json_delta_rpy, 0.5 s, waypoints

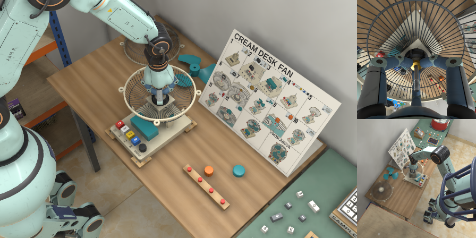R 435 -148 146, 1 0 -100, 34 -94 0, 17, tips 0 -17 132, 14 8 132, -14 8 132. Base. Camera -75 -794 1168, 39 43 -81, 74 -67 0

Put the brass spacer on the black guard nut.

{"arm": {"position": {"x": 0.0, "y": 0.0, "z": 7.9}, "grip": 0.21, "thumb": {"thumb_x": 0.0, "thumb_y": -7.8, "thumb_z": 0.5}, "index": {"index_x": 7.2, "index_y": 4.0, "index_z": 0.5}, "middle": {"middle_x": -7.6, "middle_y": 4.4, "middle_z": 0.4}}, "base": {"forward": 0.0, "left": -0.1, "turn_left": 0.0}}
